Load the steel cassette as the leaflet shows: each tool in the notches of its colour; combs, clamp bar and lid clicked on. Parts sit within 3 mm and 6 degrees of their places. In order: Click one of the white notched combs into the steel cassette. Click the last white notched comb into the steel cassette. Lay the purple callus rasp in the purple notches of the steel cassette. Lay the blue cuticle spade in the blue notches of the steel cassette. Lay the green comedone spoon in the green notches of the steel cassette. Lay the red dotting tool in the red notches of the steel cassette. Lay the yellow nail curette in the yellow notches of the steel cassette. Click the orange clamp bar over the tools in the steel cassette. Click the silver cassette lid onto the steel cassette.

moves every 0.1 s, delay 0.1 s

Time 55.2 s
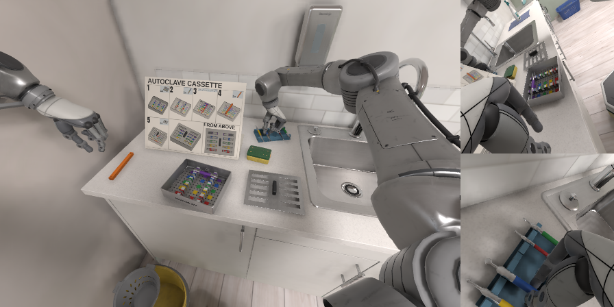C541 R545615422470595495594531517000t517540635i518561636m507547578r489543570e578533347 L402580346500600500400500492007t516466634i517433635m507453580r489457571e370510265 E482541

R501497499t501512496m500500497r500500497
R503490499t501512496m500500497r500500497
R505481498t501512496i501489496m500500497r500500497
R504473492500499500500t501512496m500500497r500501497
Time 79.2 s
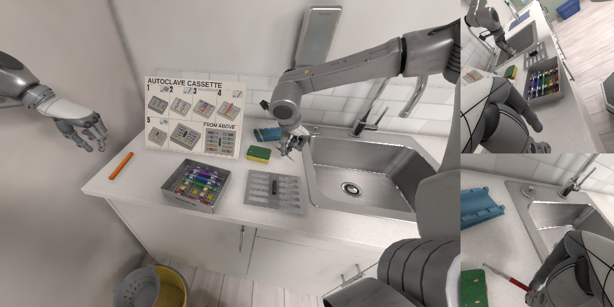C541 R550603365485599494586516549000t517541634i518558635m507548568r489546560e607510326 L402579347500600500400500492007t516466634i517433635m507453580r489457571e370510265 E482541

R462500443495485504500e483492508
R455500448495484504500e472493515
R448500455495483504500e462495520
R443500463494483504500e452496523
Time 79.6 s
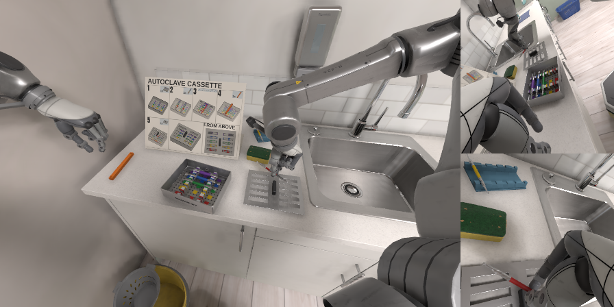C541 R534604342483597485572522566000t517541634i518558635m507548568r489546560e596507331 L402580347500600500400500492007t516466634i517433635m507453580r489457571e370510265 E482541

R437500471494483504500e446498524
R434500480495484504500e442501522
R432500487495484504500e442505519
R431500494495485504500e444507515
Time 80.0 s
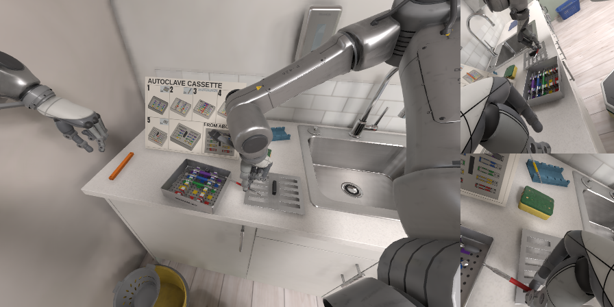C541 R508603331484595475554530579000t517541634i518558635m507548568r489546560e572506340 L402580347500600500400500492007t516466634i517433635m507453580r489457571e370510265 E482541

R431500501495486504500
R438501505496488503500
R448503507497490503500
R463506506498493503500
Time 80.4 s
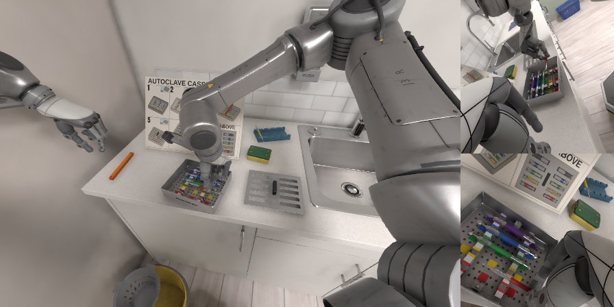C541 R482604331487593466537536585000t517541634i518558635m507548568r489546560e553510343 L402580347500600500400500492007t516466634i517433635m507453580r489457571e370510265 E482541

R480510503
R492509501500499502500
hold
R501501500
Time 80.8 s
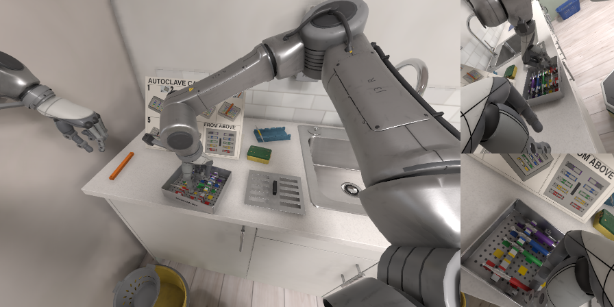C541 R473607332487592464532539586000t517541634i518558635m507548568r489546560e548513344 L402580346500600500400500492007t516466634i517433635m507453580r489457571e370510265 E482541

hold
hold
hold
hold
R502499500
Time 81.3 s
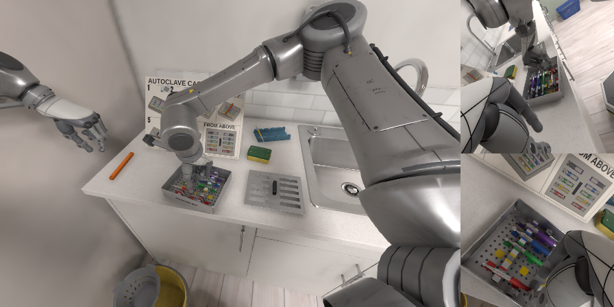C541 R473607332487592464532539586000t517541634i518558635m507548568r489546560e548514345 L402580346500600500400500492007t516466634i517433635m507453580r489457571e370510265 E482541

hold
hold
hold
R501505500500502500500
R502510500500504501500
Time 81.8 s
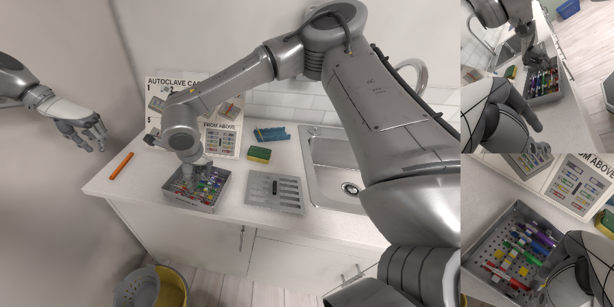C541 R474608333486592464533539586000t517541634i518558635m507548568r489546560e548514345 L402580347500600500400500492007t516466634i517433635m507453580r489457571e370510265 E482541

R502513500500504501500
R502513500500503501500
R502512499500502500500e495507502
R502510499e495505501
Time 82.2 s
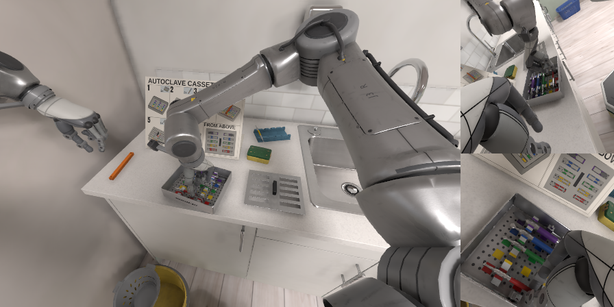C541 R474614333484592464537539584000t517541634i518558635m507548568r489546560e547517346 L402580346500600500400500492007t516466634i517433635m507453580r489457571e370510265 E482541

R501506499
R501504499
hold
hold
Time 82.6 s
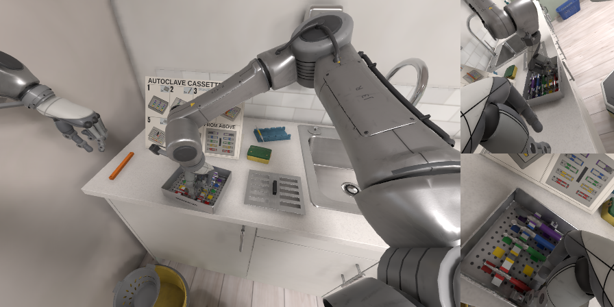C541 R474616333484592464537539584000t517541634i518558635m507548568r489546560e546518346 L402579346500600500400500492007t516466634i517433635m507453580r489457571e370510265 E482541

hold
R501500499t501505498i500495498
Rt500499500i500499500
Ri500501500
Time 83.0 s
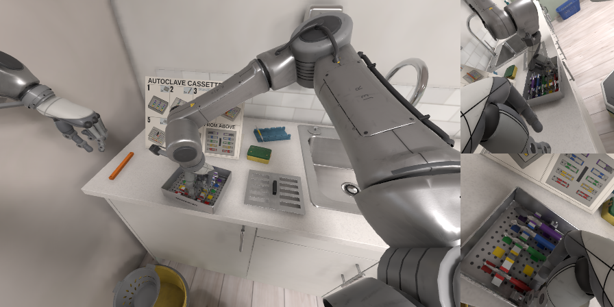C541 R474616333484592465537539584000t517540634i518558636m507548568r489546560e546518346 L402579346500600500400500492007t516466634i517433635m507453580r489457571e370510265 E482541

hold
Rt500499500i500501500
R502498500
R503491502t500497500i500503500
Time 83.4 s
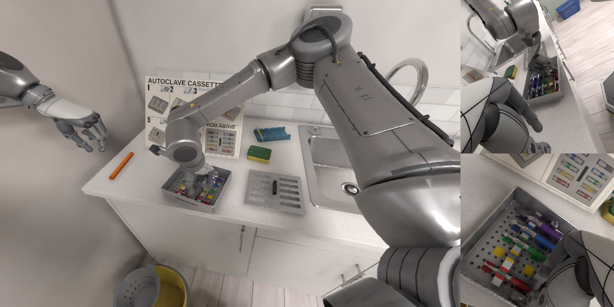C541 R474616333484592465537539584000t517539634i518560636m507548568r489546560e546518346 L402579346500600500400500492007t516466634i517433635m507453580r489457571e370510265 E482541

R504482504
R506473501500501500500i500504500m500498503r500498504
R510469495t500500501i499503500m500499508r500499506
R521476487500503500500m500499508r500499506
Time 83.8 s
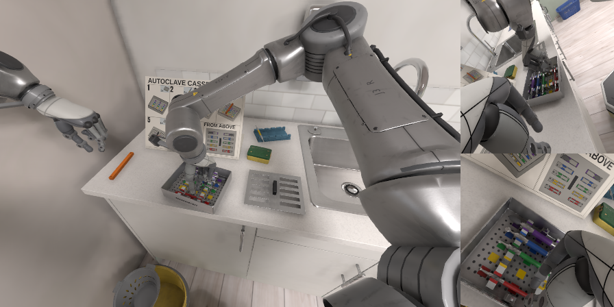C541 R476606333483592465538539584003t516536634i518564636m507546572r489545564e551512344 L402579346500600500400500492007t516466634i517433635m507453580r489457571e370510265 E482541

R532489479499505500500m500500503r500499506
R545497472499507500500m500500502r500499505e531490495
R555499468499509500500m499500502
R560500469499510500500m499501504
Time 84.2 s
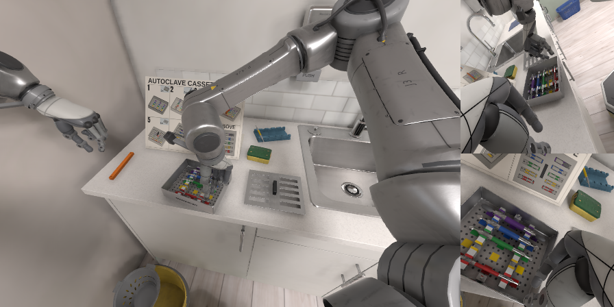C541 R493604323479592466546539580003t516537635i517565636m507546577r489544570e564507342 L402580346500600500400500492007t516466634i517433635m507453580r489457571e370510265 E482541

R562500472499511500500m500500502
R565500478499513499500m500500502e556499485
R567500486499514499500e564501478
R565500500499516499500e573506470
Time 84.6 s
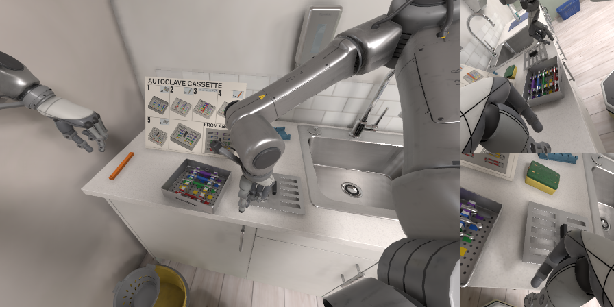C541 R519604315473591470559540570003t516537635i517565636m507546579r489544571e588507335 L402580347500600500400500492007t516466634i517433635m507453580r489457571e370510265 E482541

R562501515499518499500e576512463
R553501533499518499500e565513462
R542501546499517500500
R530500556499515499500
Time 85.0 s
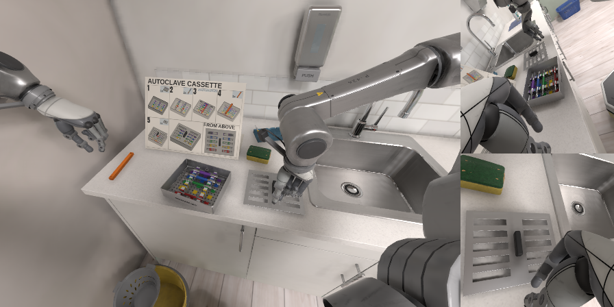C541 R539604328465591476574542553003t516537635i517565636m507547580r489544571e615512320 L402579347500600500400500492007t516466634i517433635m507453580r489457571e369510265 E482541

R520500561500514499500
R512500564500513499500
R507500565501511500500e487502514
R503500565501510500500e479501520
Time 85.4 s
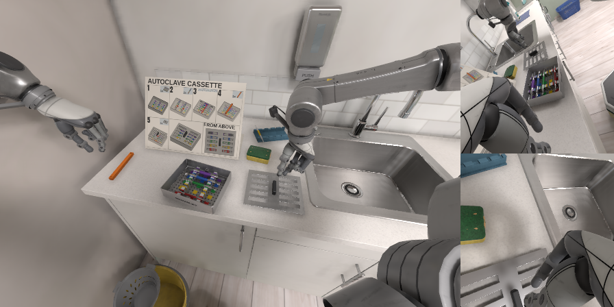C541 R545604354462591481582543538003t516537635i517565636m507547580r489544571e616514321 L402580347500600500400500492007t516466634i517433635m507453580r489457571e370510265 E482541

R499500566501510500500e474505525
R497500566501509500500e471507527
R495500565502508500500
R493499565502508500500
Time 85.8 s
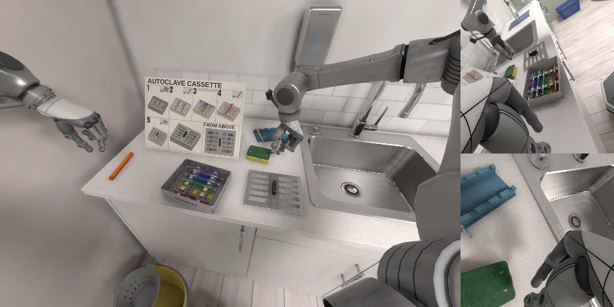C541 R544604381460590486586543527003t516537635i517565636m507547580r489544571e605516330 L402580347500600500400500492007t516466634i517433635m507453580r489457571e370510265 E482541

R491500565502508500500
R490500564502507500500
R489500561502506500500
R490502552502506500500
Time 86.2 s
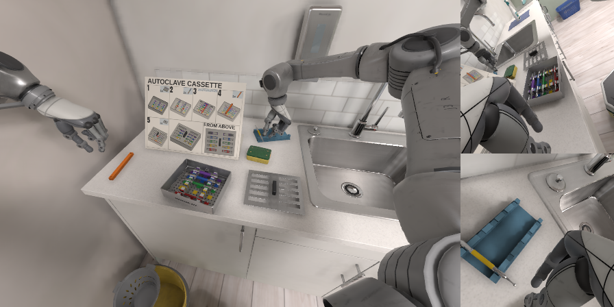C541 R540604408458590490588543518003t516537635i517565636m507547580r489544571e589524341 L402580346500600500400500492007t516466634i517433635m507453580r489457571e370510265 E482541

R492505540502505500500
R495508524
R498510510
R500507503
